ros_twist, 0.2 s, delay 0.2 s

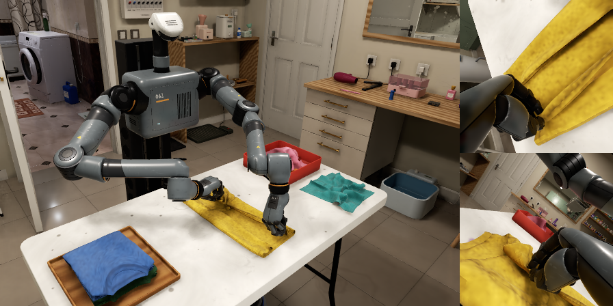R 450 -60 40, -5 46 -88, -9 88 47, 0, tips 17 43 121, 24 56 124, 6 55 123, -14 42 56. L 714 -3 29, 18 46 -87, -17 89 43, 0, tips 17 -40 122, 24 -56 124, 6 -54 124, -14 -43 56. Base. Camera 1250 -775 735, -64 63 -43, 69 73 4

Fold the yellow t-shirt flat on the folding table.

right_twist: {linear: {x: 0.000, y: -0.012, z: -0.005}, angular: {x: -0.17, y: -0.02, z: -0.01}}
right_gripper: {position: 0.000}
right_thumb: {thumb_x: -0.003, thumb_y: -0.025, thumb_z: 0.006}
right_index: {index_x: 0.000, index_y: 0.016, index_z: 0.003}
right_middle: {middle_x: 0.000, middle_y: 0.017, middle_z: 0.005}
right_ring: {ring_x: -0.001, ring_y: 0.001, ring_z: 0.009}
left_twist: {linear: {x: -0.001, y: -0.007, z: -0.003}, angular: {x: -0.23, y: 0.01, z: -0.04}}
left_gripper: {position: 0.006}
left_thumb: {thumb_x: 0.000, thumb_y: 0.040, thumb_z: 0.008}
left_index: {index_x: 0.000, index_y: -0.032, index_z: 0.005}
left_middle: {middle_x: 0.000, middle_y: -0.028, middle_z: 0.007}
left_ring: {ring_x: 0.000, ring_y: 0.003, ring_z: 0.031}
cmd_vel: {linear: {x: 0.000, y: 0.000}, angular: {z: 0.00}}
